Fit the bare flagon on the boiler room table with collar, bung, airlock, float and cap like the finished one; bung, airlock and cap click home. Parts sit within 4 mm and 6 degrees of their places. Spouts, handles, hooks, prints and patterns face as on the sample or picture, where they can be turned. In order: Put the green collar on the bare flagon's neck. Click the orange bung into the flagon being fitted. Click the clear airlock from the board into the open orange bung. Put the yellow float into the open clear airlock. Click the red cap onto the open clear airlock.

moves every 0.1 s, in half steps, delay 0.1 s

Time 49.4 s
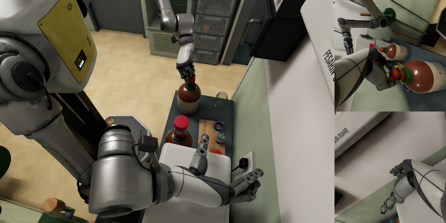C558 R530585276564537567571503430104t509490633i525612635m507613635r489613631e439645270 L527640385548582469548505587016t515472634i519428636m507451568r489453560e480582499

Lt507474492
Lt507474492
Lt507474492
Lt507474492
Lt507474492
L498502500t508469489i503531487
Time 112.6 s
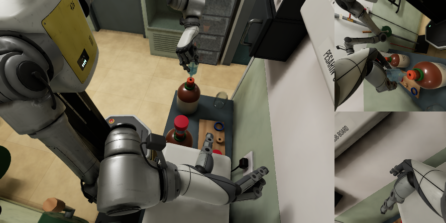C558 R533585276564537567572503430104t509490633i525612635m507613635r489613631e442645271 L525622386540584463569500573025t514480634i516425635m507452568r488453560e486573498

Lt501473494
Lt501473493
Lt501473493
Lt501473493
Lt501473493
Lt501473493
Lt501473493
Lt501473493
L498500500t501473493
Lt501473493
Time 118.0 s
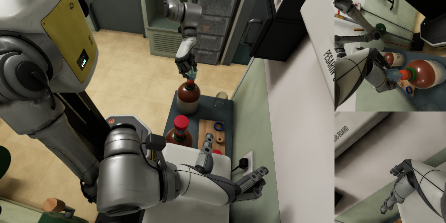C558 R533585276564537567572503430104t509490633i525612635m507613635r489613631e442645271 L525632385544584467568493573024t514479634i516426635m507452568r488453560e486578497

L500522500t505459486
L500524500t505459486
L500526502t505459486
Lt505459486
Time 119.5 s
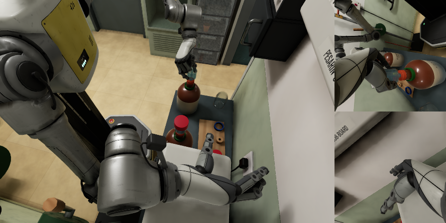C558 R533585276564537567572503430104t509490633i525612635m507613635r489613631e442645271 L525633385543584467568494573024t514479634i516426635m507452568r488453560e486579497

Lt504459486
Lt504459486
Lt504459486
Lt504459486
Lt504459486
Lt503468491i504529490
Lt501489498i501510498
L500502502t500501500i501500500
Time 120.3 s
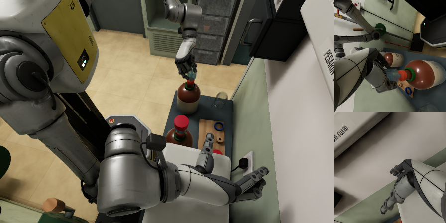C558 R533585276564537567572503430104t509490633i525612635m507613635r489613631e442645271 L525633385543584467568493573025t514480634i516425635m507452568r488453560e486578497

Li501500500
Li501500500
Lt500500499i500499500
L498498500t500502500i500498500
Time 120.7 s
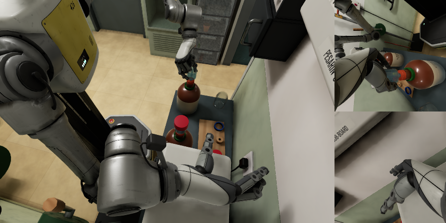C558 R533585276564537567572503430104t509490633i525612635m507613635r489613631e442645271 L525634385543584467568493573028t513482634i516423635m507452568r488453560e486579497

L498486500t499505500i500493500m500501504r500502503
L498472500t499503500i500492500m500501506r501503507
L498464500t500501500i500495500m500500506r501503507
L496464500t500498500m500500507r500501506e506474500
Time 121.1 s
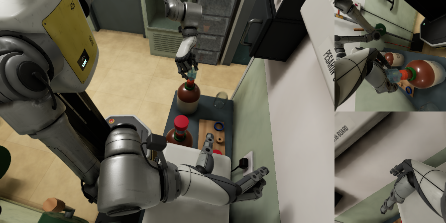C558 R533585276564537567572503430104t509490633i525612635m507613635r489613631e442645271 L525630385543584468568493573035t513486634i516416635m507453573r489456565e487576497

L498466500m500500506r500500504
L500468500r500500503
L502470502m500500502
L502474502m500500501r500500501
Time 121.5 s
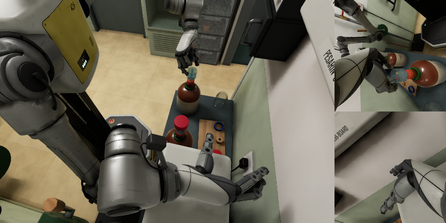C558 R533585276564537567572503430104t509490633i525612635m507613635r489613631e442645271 L525623385543584468568493573033t513484634i516415635m507453579r489456570e487571497

L502484502
L500494500r500500501
hold
hold
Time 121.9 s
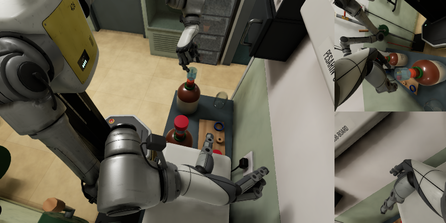C558 R533585276564537567572503430104t509490633i525612635m507613635r489613631e442645271 L526620386543584468568493573033t513484634i516416635m507453580r489456571e487570497

L498500500i500501500
L498502500t501496500i500505500
hold
Li500504500
Lt500497500i500504500
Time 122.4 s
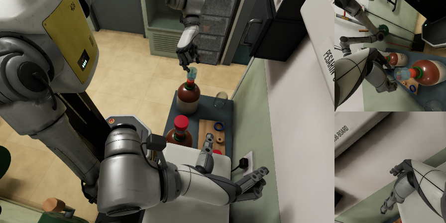C558 R533585276564537567572503430104t509490633i525612635m507613635r489613631e442645271 L526621385543584468568493573028t514480634i516420635m507453580r489456571e487570497

Lt500497500i500504500
Lt501497500i500504500
Lt501497500i500504500
Lt501496500i500504500
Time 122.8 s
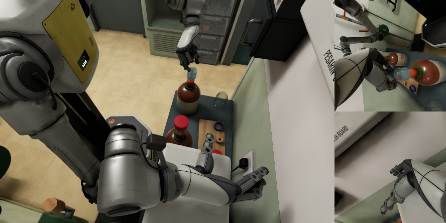C558 R533585276564537567572503430104t509490633i525612635m507613635r489613631e442645271 L526621385543584468568493573022t514477634i516424635m507453580r489456571e487570497

Li500504500
Lt501497500i500504500
Lt501497500i500504500
Lt501497500i500504500
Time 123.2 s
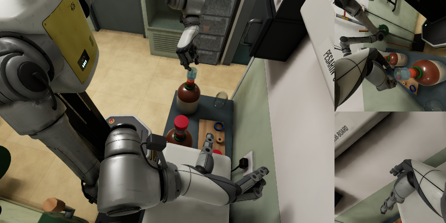C558 R533585276564537567572503430104t509490633i525612635m507613635r489613631e442645271 L526621385543584468568493573016t515473634i517429635m507453580r489456571e487570497

Lt501497500i500504500
Lt500497500i500505500
Lt500497500i500505500
Lt500497500i500505500
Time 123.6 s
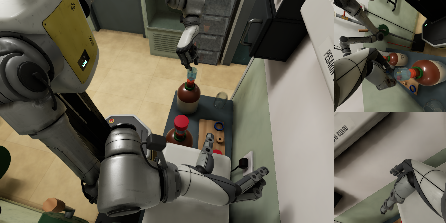C558 R533585276564537567572503430104t509490633i525612635m507613635r489613631e442645271 L526621385543584468568493573010t515470634i517435636m507453580r489456571e487570497

Lt500497500i500505500
Lt501497500i501505500
Lt501497500i501505500
Lt501496500i501505500
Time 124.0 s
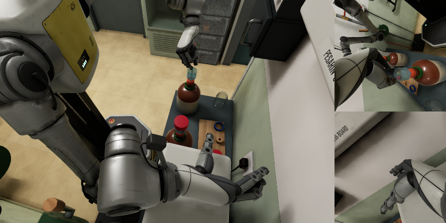C558 R533585276564537567572503430104t509490633i525612635m507613635r489613631e442645271 L526621385543584468568493573003t516466634i518440636m507453580r489456571e487570497

Li500505500
Lt500497501
Lt500497501
Lt501496500
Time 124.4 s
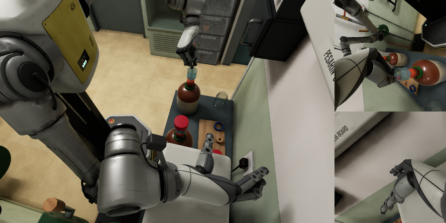C558 R533585276564537567572503430104t509490633i525612635m507613635r489613631e442645271 L526621385543584468568493573000t516463635i518446635m507453580r489456571e487570497

L498500502t501494500
L498502502t501494500
L498504500t501494500
Lt500497499i500501500
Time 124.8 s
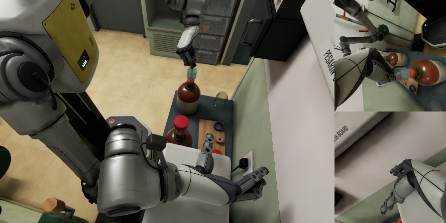C558 R533585276564537567572503430104t509490633i525612635m507613635r489613631e442645271 L526621386543584467568493573000t517459635i518446635m507453580r489456571e487570497

L498502500t500497498r500500499
Lt501496498i501503499m500500499
Lt501494498i501505498m500500497r500500497
Lm500500496r500500497
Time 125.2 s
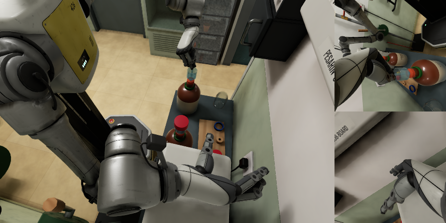C558 R533585276564537567572503430104t509490633i525612635m507613635r489613631e442645271 L526622385543584467568493573000t517458634i518445635m507453579r489456571e487571497

Lr500500497
Lm500500497r500499497
L498502502t500495499
L498510502t501496499i501504499m500500498
L498516500
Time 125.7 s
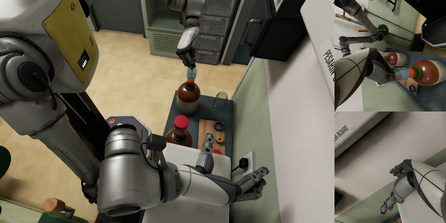C558 R533585276564537567572503430104t509490633i525612635m507613635r489613631e442645271 L526622386543584467568493573000t517458635i518445635m507453574r489455566e487572497

L498516500
L498518500
L500520502t502492497i501506498
L502520502i501509497
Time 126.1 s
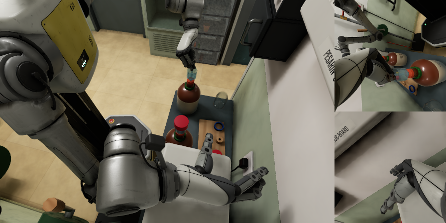C558 R533585276564537567572503430104t509490633i525612635m507613635r489613631e442645271 L526624385544584467569493573000t517459635i519447635m507453574r489455566e487573497

Lt501490497
Lt501490497
Lt501489497
Lt501489497
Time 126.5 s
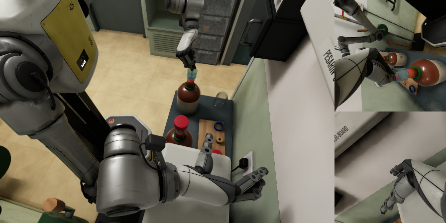C558 R533585276564537567572503430104t509490633i525612635m507613635r489613631e442645271 L526624385544584467568493573000t517461635i519450634m507453574r489455566e487573497

Lt501489497
Lt501489497
L500520504t501489497
L500524504t501489497
L502526504t501489497
L502526502t501488497
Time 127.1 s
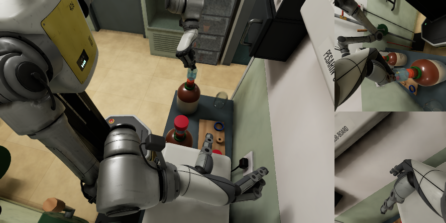C558 R533585276564537567572503430104t509490633i525612635m507613635r489613631e442645271 L526624385544584467568493573000t516461635i519451634m507453574r489455566e487573497

L502526504t501488497
Lt501488497
Lt501488497
Lt501488497
Lt501488497
Lt501488497
hold
L502520504
L502504506
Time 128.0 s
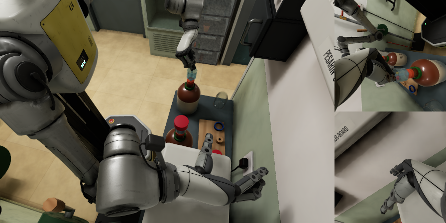C558 R533585276564537567572503430104t509490633i525612635m507613635r489613631e442645271 L526624385544584467568493573000t516461636i519450634m507453574r489455566e487573497

L502492506
L500484502
L496480502t501497499i500498501m500500502r500501502
hold
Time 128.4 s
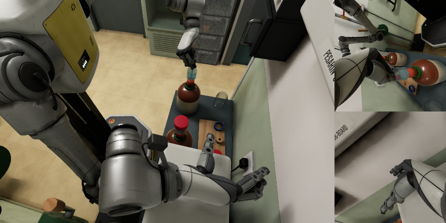C558 R534585276564537567572503430104t509490633i525612635m507613635r489613631e443645271 L526622386543584468568493573000t517460635i518448635m507453574r489456566e487571497

Lm500500503r500501503
Lt501492498i500504499m500500503
Lt501490497i501507498m500500501r500499500
Lt502487495i502510496m500500498r500499498
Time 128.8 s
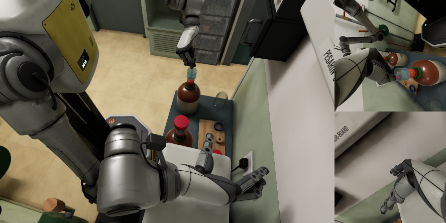C558 R533585276564537567572503430104t509490633i525612635m507613635r489613631e442645271 L526621386543584468568493573000t517458635i518446635m507453577r489456569e487571497

L498498500t501493498i501505499m500500497r500500497
Lt500498499i499499500m500500497r500500497
Li499498500m500500501r500500501
Lm500500502
Lt501496499i500499500m500500503r500500503
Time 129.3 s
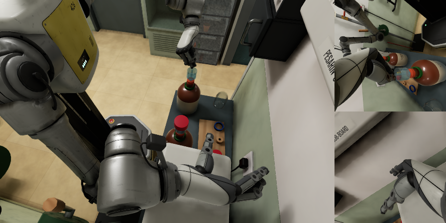C558 R533585276564537567572503430104t509490633i525612635m507613635r489613631e442645271 L526621386543584468568493573000t517460635i518447635m507453574r489456566e487571497

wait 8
Li500498500
hold
Lt501496498
hold
hold
Lt501495499i500500499m500500499r500500499
L498496496i500499500
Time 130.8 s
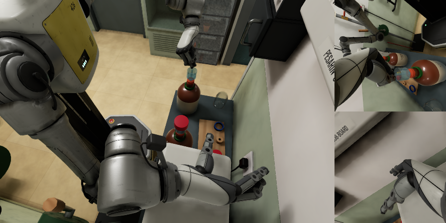C558 R533585276564537567572503430104t509490633i525612635m507613635r489613631e442645271 L526621386543584468568493573000t517460634i519448635m507453577r489456569e487571497

L503484484t500502500i499491502m500500501r500501500
L508480464t498513500i498478503m500500503r500501502
L514498437502502502500t497518499i498478501r500501503e547506445
L517522415502502504500i498477500m500500502e559518421
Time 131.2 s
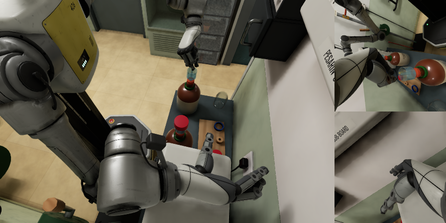C558 R533585276564537567572503430104t509490633i525612635m507613635r489613631e442645271 L528619378542585468569493572012t515471634i517432638m507453579r489457570e493571490

L519538409504504506500t499507499i499485498
L519548411504504506500i500494499
L519552413504504506500i500500499
L519556417506506506500
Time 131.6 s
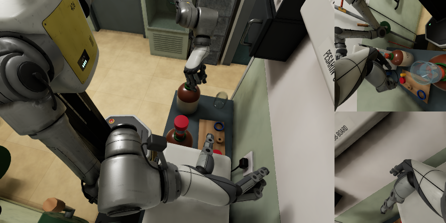C558 R533585276564537567572503430104t509490633i525612635m507613635r489613631e442645271 L532628360537588469571495570025t514478633i517420636m507453580r489457571e502576476

L519560419506506506500t500499501
L517564419506506508500
L516564421504506508500
L516566423504506506500
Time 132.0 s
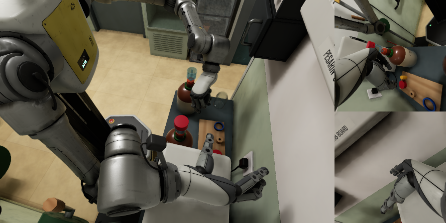C558 R533585276564537567572503430104t509490633i525612635m507613635r489613631e442645271 L536642342529591471575497566023t514477634i517421635m507453580r489457571e509584454

L518568427506506506500t500499500i499501500
L516570429506506506500e496528386
L516574431504504506500i500501500e489528381
L516578437504504504500
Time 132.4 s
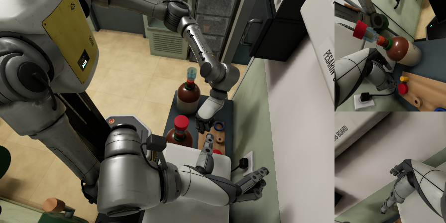C558 R533585276564537567572503430104t509490633i525612635m507613635r489613631e442645271 L541660323521594474578500562022t514476634i516422635m507453580r489457571e509593423

L513582445504504502500
L508578456502502502500
L503566474e465512406
L500548492e476500435
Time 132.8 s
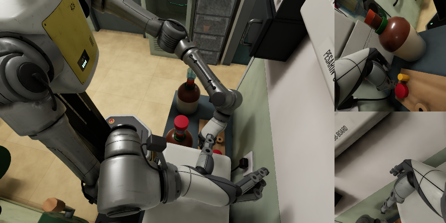C558 R533585276564537567572503430104t509490633i525612635m507613635r489613631e442645271 L543677313518595475580501560022t514476634i516422635m507453580r489457571e502598399

L500522502e488502465
L498504504e495502486
hold
hold
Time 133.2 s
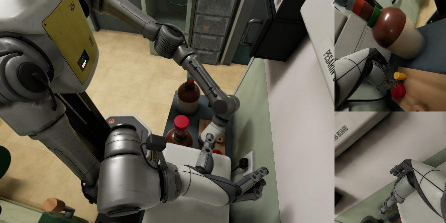C558 R533585276564537567572503430104t509490633i525612635m507613635r489613631e442645271 L543680313518595475580500560022t514476634i516422635m507453580r489457571e500598396

L496498502
hold
hold
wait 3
L496496506
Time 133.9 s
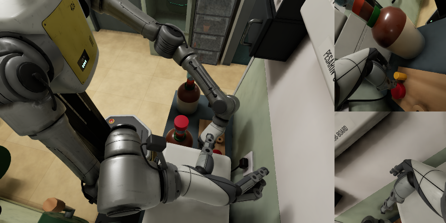C558 R533585276564537567572503430104t509490633i525612635m507613635r489613631e442645271 L543680313519595475580500561022t514476634i516422635m507453580r489457571e500598396

hold
hold
hold
L496508504
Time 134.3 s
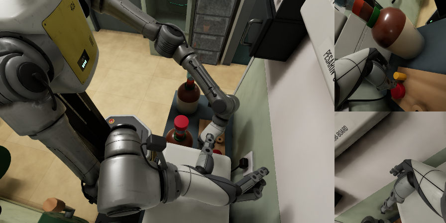C558 R533585276564537567572503430104t509490633i525612635m507613635r489613631e442645271 L543680313519595475580500561022t514476634i516422635m507453580r489457571e501598397

L496520506
L496522504
L496518502
L496510504
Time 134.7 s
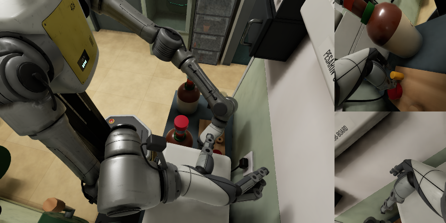C558 R533585276564537567572503430104t509490633i525612635m507613635r489613631e442645271 L543685313518595475580500561022t514476634i516422635m507453580r489457571e497600391

hold
hold
hold
hold
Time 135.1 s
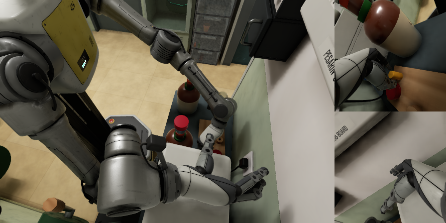C558 R533585276564537567572503430104t509490633i525612635m507613635r489613631e442645271 L543686314519595475580500561022t514476634i516422635m507453580r489457571e497600391

hold
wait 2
L494494504
hold
hold
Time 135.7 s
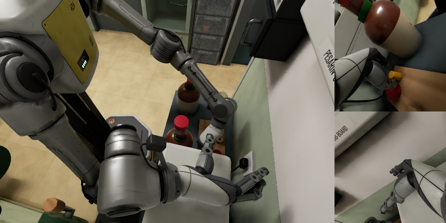C558 R533585276564537567572503430104t509490633i525612635m507613635r489613631e442645271 L543685313519595475580500561022t514476634i516422635m507453580r489457571e497600392

hold
Lt501496500i500504500
Lt501495500i500505500
Lt501495500i500505500
Lt501495500i500505500
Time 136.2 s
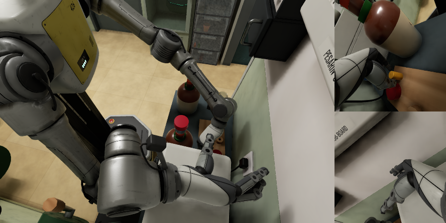C558 R533585276564537567572503430104t509490633i525612635m507613635r489613631e442645271 L543685313519595475580500561016t515472634i517426636m507453580r489457571e497600392

Lt501495500i500505500
Lt501496500i500505500
Lt501496500i500506500
Lt500498499i500503499
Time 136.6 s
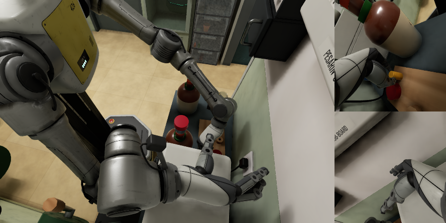C558 R533585276564537567572503430104t509490633i525612635m507613635r489613631e442645271 L543685313519595475580500561010t515468635i517431636m507453580r489457571e497600392

Lt501493498i501507498m500500498r500499499
Lt501488496i502511496m500500496r500500497
L496486506t501486496i502512496r500500497
L495466512t501487496i502512496m500500497r500500497
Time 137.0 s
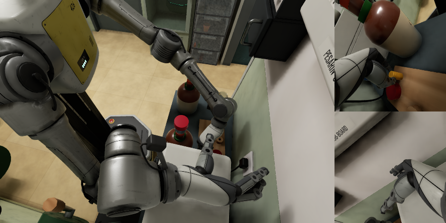C558 R533585276564537567572503430104t509490633i525612635m507613635r489613631e442645271 L543685314519595475580500561008t516467634i517432635m507453577r489457569e498600393

L493444524t501487497m500500497r500500497e540480576
L486426535500498500500t501487497m500500497r500500497
L477418547500494500500t501487497m500500497r500500497
L467416552498492502500t501487496m500500497r500499497
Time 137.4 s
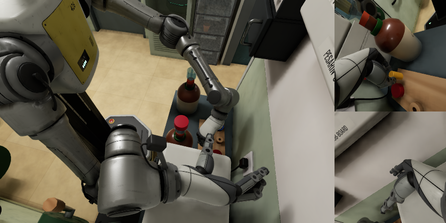C558 R533585276564537568572503431104t509490633i525612635m507613635r489613631e442645271 L541670321520595477578499562008t516466634i517432635m507453573r489457565e508594415

L459420556498490502500t501487496m500500497r500499497e526452608
L455422558500486502500t501487496m500500497r500499497e518446601
L453426559500486502500t501488496i501513496m500500497r500499498e511446595
L454426564498486502500t501488496m500499498
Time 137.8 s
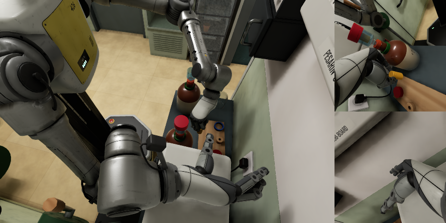C558 R533585276564537568572503431104t509490633i525612635m507613635r489613631e442645271 L531654333522595478572499570008t516466634i517432635m507453569r489455561e512582439

L460426566498484502500t501488496m500499498r500498499
L466426566500484502500t501488497
L472426567500484502500t501488497
L480426569500484502500t501488497e482448577
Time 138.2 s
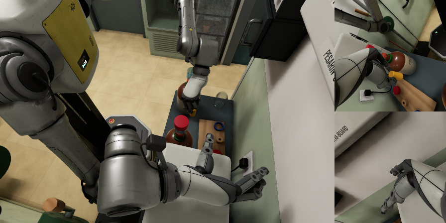C558 R533585276564537568572503431104t509490633i525612635m507613635r489613631e442645271 L524638347524595480563500578008t516466634i516432635m507452568r489453560e510571458

L488426571500484500500t501487497e478442575
L496426572500486500500t501487497
L504428572500486502500t501488497
L512428575500488502500t501488496
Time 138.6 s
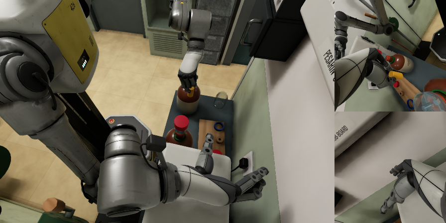C558 R533585276564537568572503431104t509490633i525612635m507613635r489613631e442645271 L523624361526595483555500584008t516466634i516432635m507452567r489453560e506562471

L514438579502490500500t501488496
L513448583502494500500t500488496
L510464575t500488497
L501484562t500488497e465488544
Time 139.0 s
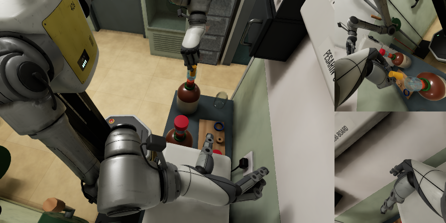C558 R533585276564537568572503431104t509490633i525612635m507613635r489613631e442645271 L526611380527595484549500587008t516466634i516432635m507452567r489453560e495552489

L496498542t500488497e479492525
Lt500487496
Lt500487496
L500498498t500487496
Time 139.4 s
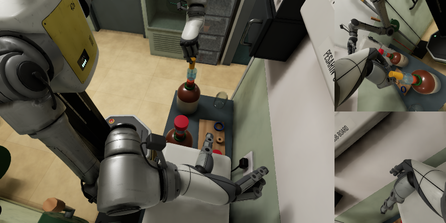C558 R533585276564537567572503430104t509490633i525612635m507613635r489613631e442645271 L525611385527595485549500587008t516466634i516432635m507452567r489453560e492551493

Lt500488497
L498498502t500488497
Lt500488497
Lt500487496
Lt500487496
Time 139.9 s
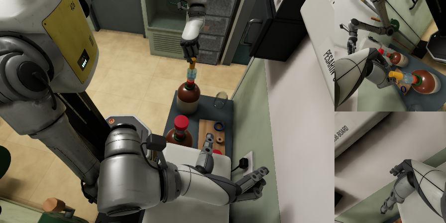C558 R533585276564537567572503430104t509490633i525612635m507613635r489613631e442645271 L525611385527595485549500587008t516466634i516432635m507452567r489453560e492551493

Lt500487496
Lt500488496
L500500498t500488496
L500502498t500488497
Lt500488497
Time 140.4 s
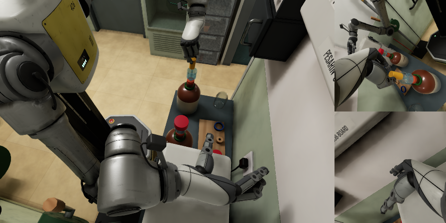C558 R533585276564537567572503430104t509490633i525612635m507613635r489613631e442645271 L526612385527595485549500587008t516466634i516432635m507452567r489453560e492551492

Lt500488497
Lt500487496
Lt500487496
L500500502t499487496
L502506504t499488497
